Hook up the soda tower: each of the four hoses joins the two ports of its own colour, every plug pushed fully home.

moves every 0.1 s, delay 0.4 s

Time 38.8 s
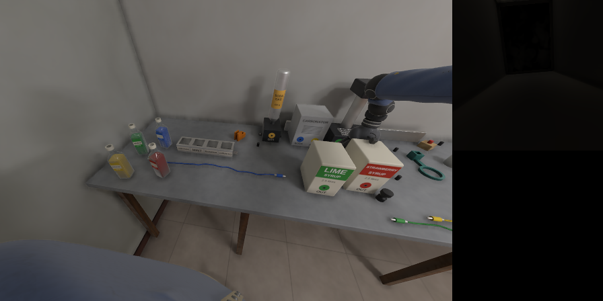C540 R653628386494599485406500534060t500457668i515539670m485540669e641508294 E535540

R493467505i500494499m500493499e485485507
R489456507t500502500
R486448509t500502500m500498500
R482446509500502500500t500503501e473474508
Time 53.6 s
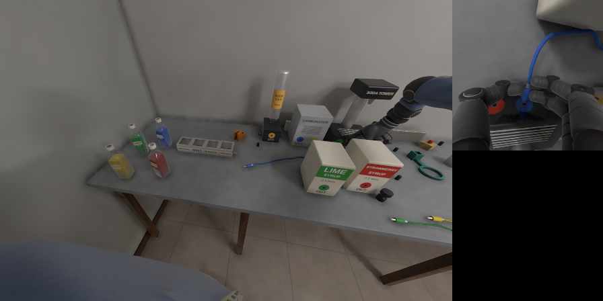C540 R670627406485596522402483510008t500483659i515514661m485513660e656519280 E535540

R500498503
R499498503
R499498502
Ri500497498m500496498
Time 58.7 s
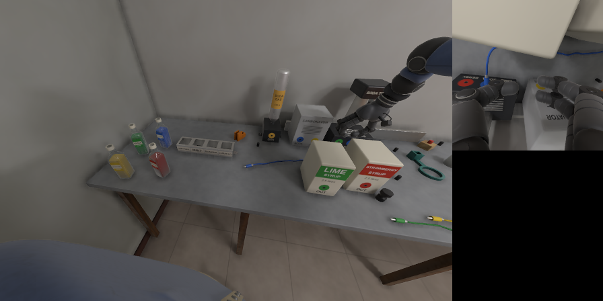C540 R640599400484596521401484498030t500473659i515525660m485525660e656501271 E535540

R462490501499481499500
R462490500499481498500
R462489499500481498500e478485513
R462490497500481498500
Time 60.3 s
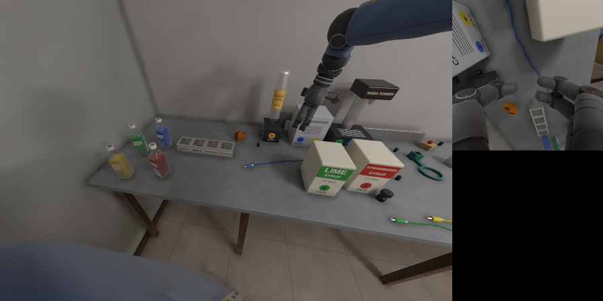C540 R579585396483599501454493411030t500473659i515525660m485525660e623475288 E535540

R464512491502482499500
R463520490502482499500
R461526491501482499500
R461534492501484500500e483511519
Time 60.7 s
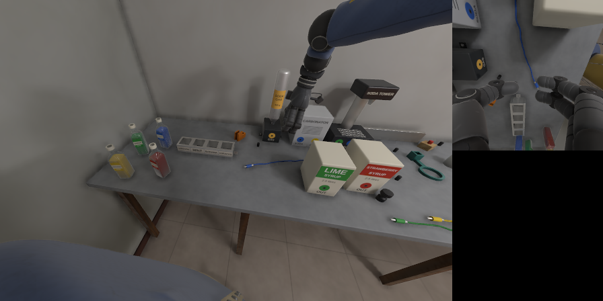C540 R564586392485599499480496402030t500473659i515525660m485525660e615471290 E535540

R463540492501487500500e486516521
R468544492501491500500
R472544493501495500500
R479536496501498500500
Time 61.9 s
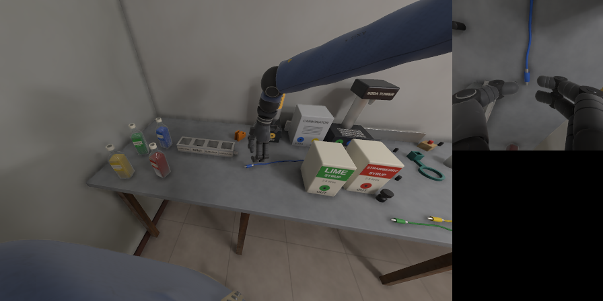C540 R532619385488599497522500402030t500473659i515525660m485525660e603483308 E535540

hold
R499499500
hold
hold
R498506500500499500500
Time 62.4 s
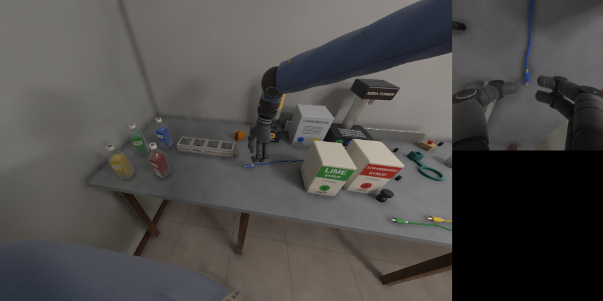C540 R532620385488599497522500402030t500473659i515525660m485525660e603483308 E535540

R498515500500498500500
R497527500500496500500e495516511
R497534500500495500500
R497533500500496500500
R498526500
R499518499
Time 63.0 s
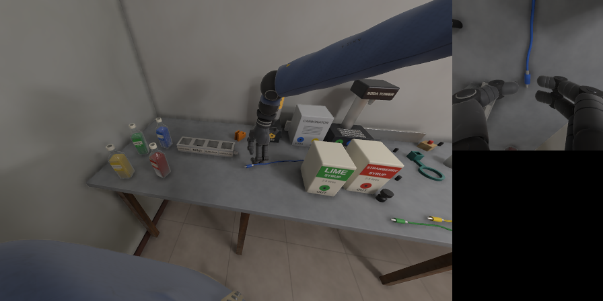C540 R532624385488599497524500403030t500473659i515525660m485525660e603485309 E535540

R499510499
R499504500
hold
R499501500
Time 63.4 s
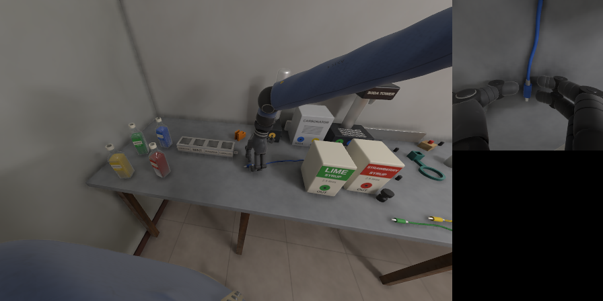C540 R531637385488599496528499404030t500473659i515525660m485525660e601492313 E535540

hold
Rt500506500i500497501m500496500
Ri500496501m500495500
R499501500t500506500m500495500
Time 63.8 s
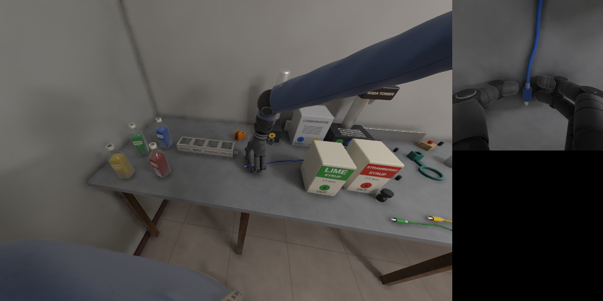C540 R531638385488599496528500404030t500473659i515525659m485525660e601494315 E535540

Ri500496501m500495500
Rt500502500i500496501m500495500
Rt500502500m500495500
Rt500503500i500497502m500495500
Rt500503500i500497502m500496500
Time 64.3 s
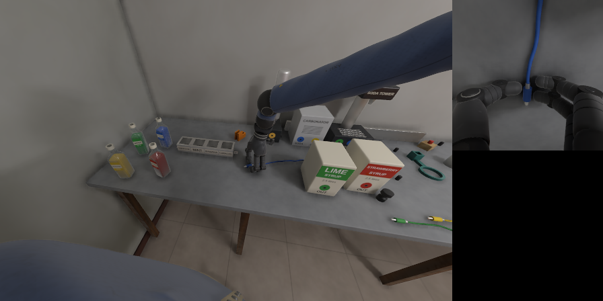C540 R531638385488599496528500404021t500479659i515522659m485521660e601494315 E535540

Rt500499500i500496502m500499500
Ri500496501
Ri500496501
Rt500506497i500498499m500494497
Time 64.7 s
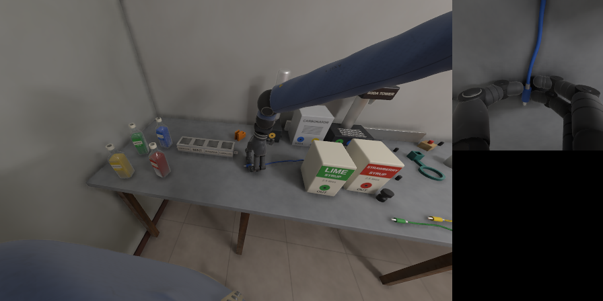C540 R531638385488599496528500404014t500481659i515519659m485516660e601494315 E535540

Rt500512494i500494497m500490495
Rt500516491i500492495m500487493
Rt500513493i500492496m500488494
Rt500511494i500493497m500489495
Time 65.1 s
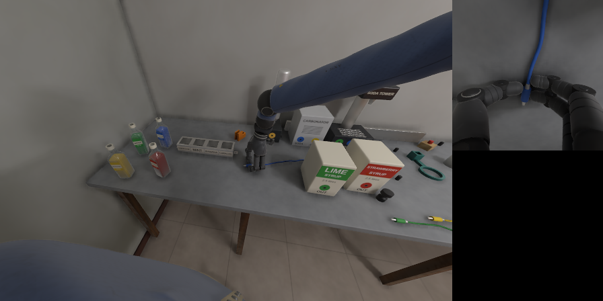C540 R531638385488599496528500404011t500481659i515514659m485515660e601494315 E535540

hold
Rt500510495i500494498m500490496
Rt500509496
R499499499t500508496i500495498m500491496
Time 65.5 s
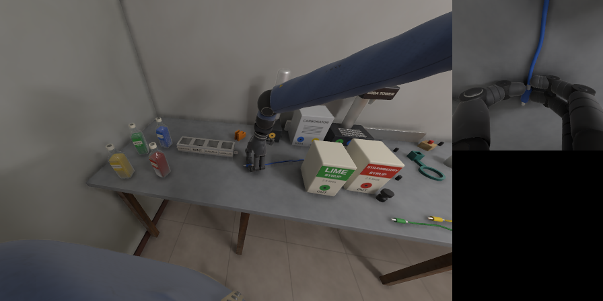C540 R531639385488599496528500404006t500485657i515513658m485513660e601494315 E535540

R499493499
R500485500500501500500t500507496i500496498
R501476500500506500500t500507497m500492497
R501472500500512500500i500496499e506488491
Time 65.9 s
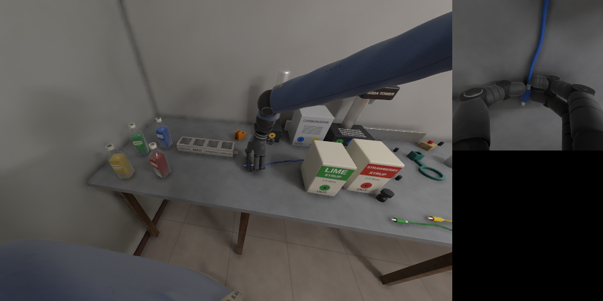C540 R531639385488599496528500404006t500485658i515513658m485514660e601494315 E535540

R501473500500517500500t500506497
R501476500500519500500
R502478501500519500500t500506497i500496498
R503478502500519500500i500497498
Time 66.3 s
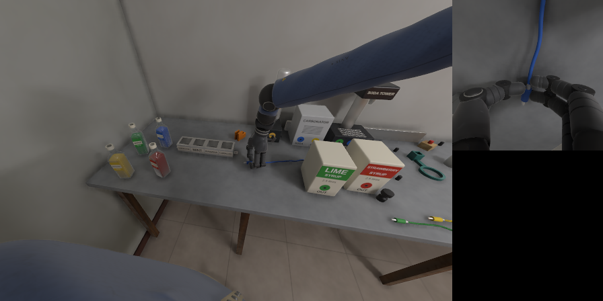C540 R531633385488599497525500403006t500484658i515513659m485514660e603492312 E535540

R503479502500519500500t500505498m500493497
R504479502500519500500
R506480503499519499500
R507481504499519500500m500494497e505496495
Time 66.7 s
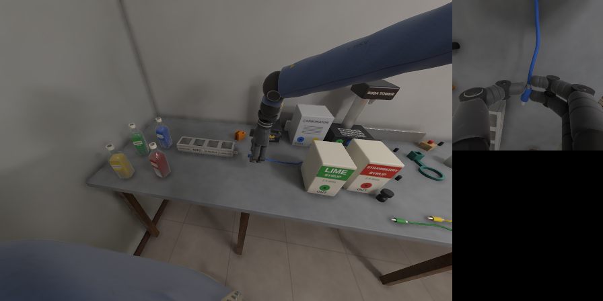C540 R533622386487599501495500400007t500484658i515514660m485514661e607488308 E535540

R510483505500519500500i500497499
R513485506500519500500
R514490508500519499500
R516494509500519499500
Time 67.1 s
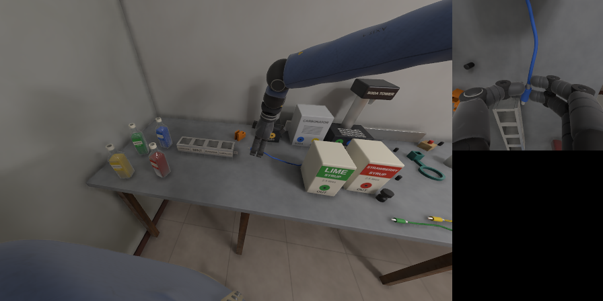C540 R535614387488599504468500405007t500484659i515514660m485513661e611486305 E535540

R517497509500519500500
R518498509500519500500
R519498509500519499500
R520499509500519499500e506506499
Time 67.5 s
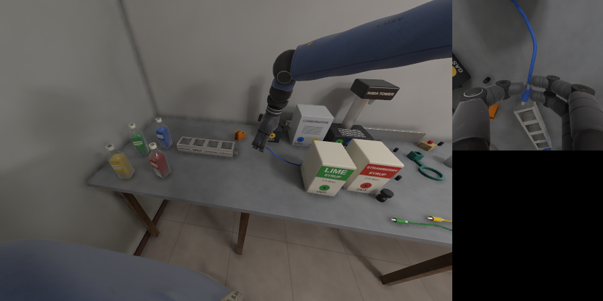C540 R540609390489599507445500416007t500484659i515514660m485514661e614486303 E535540

R523499510500519500500e507506499
R527498511500520499500
R530498511500520499500
R530499511500519499500
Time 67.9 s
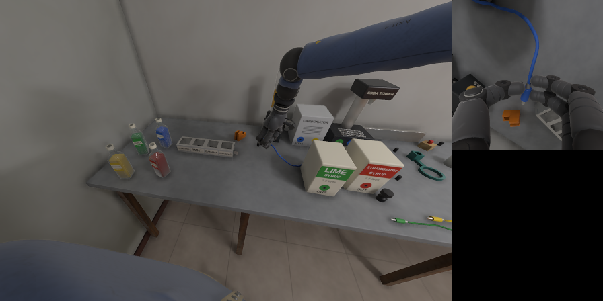C540 R548608394492599509424499435007t500484659i515514660m485513661e618488302 E535540

R530499511500519499500
R530499510500519500500
R532498509500519500500
R535497509500518499500e507506498
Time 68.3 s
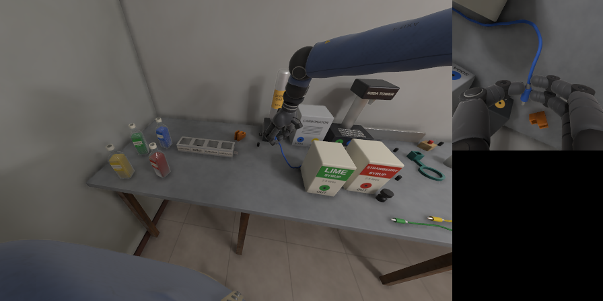C540 R562608399495599511407499462007t500484659i515514660m485513661e622491301 E535540

R542496510500513499500e507503496
R549497510500508499500e510505495
R553503508500504499500t500504498i500498499e512508495
R548513507500502499500t500503499i500499499m500496498
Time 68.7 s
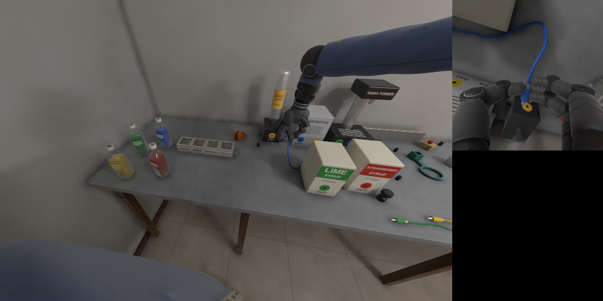C540 R576608403498599511401499490007t500484659i515514660m485513661e626494299 E535540

R531530507t500502499
R514544508t500503498
R504542509500500499500t500504498i500498499m500495498
R500529510i500497499e495521514
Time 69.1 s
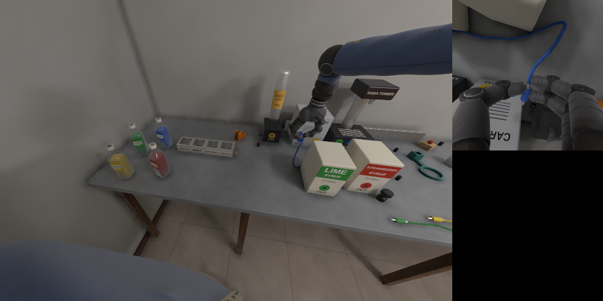C540 R594608407499599511400499500007t500484659i515514660m485513661e630495297 E535540

R499515510t500505497m500494497e492512512
R500506510t500506497i500496498
R500501506t500505497
Rt500504498i500498499m500496498
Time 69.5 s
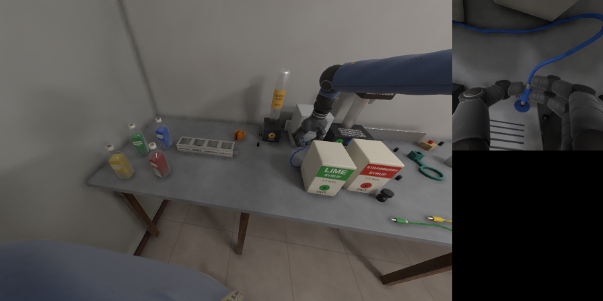C540 R603625411500599510400500501008t500483659i515515660m485513661e632506300 E535540

Rt500503498
hold
hold
hold
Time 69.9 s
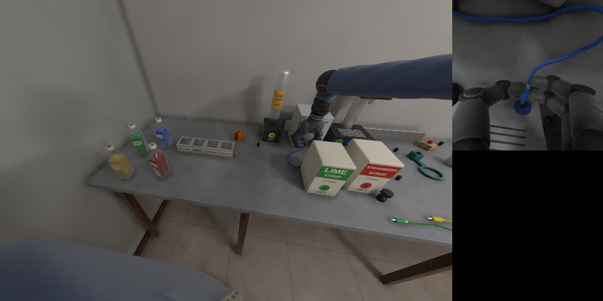C540 R604628414500599511400500501008t500483659i515515660m485513661e630509303 E535540

R498499501501499500500
R498498501503497500500
R499498501
hold
R499499501
R499499502
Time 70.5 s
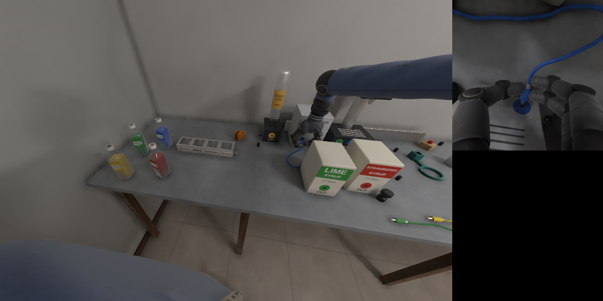C540 R604628415500599512400500500008t500483659i515515660m485513661e630509303 E535540

R500499503
R500498503
R499498504
R499499504
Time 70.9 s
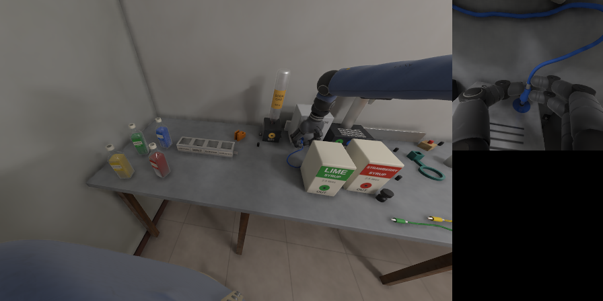C540 R604628415500599513400500499008t500483659i515515660m485513661e631509302 E535540

hold
hold
Rt500504498
Rt500505498i500497499m500495498
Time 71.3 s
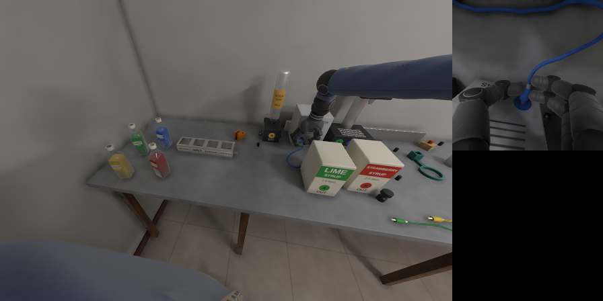C540 R604628417500599513400500499008t500483659i515515660m485513661e630509303 E535540

Rt500506497i500496498m500494497
Rt500511494i500492496m500490494
Rt500515491i500488494m500486492
Rt500516490i500487493m500485491
R499498502m500485492
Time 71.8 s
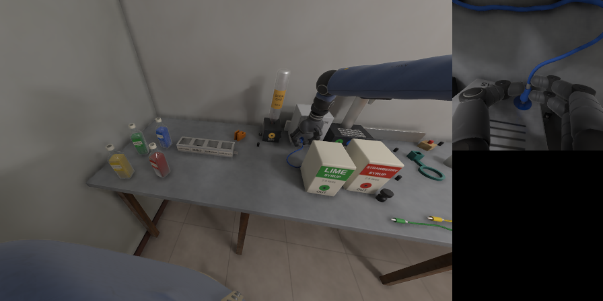C540 R604628417500599513400500499008t500483659i515515660m485513661e630509304 E535540

R500498510t500516490
R501499517
R500499514500500500500
hold
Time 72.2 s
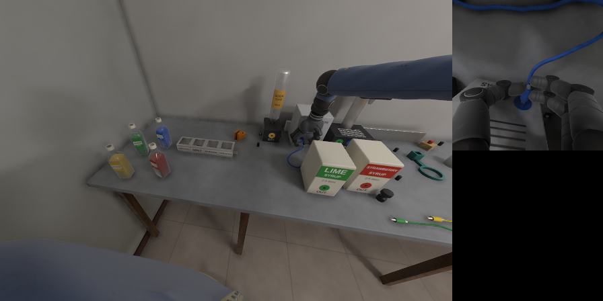C540 R604628417500599513400500499005t500485658i515512659m485513660e630509304 E535540

hold
hold
R500498504i500489494
R499499501t500510494i500495497m500491495
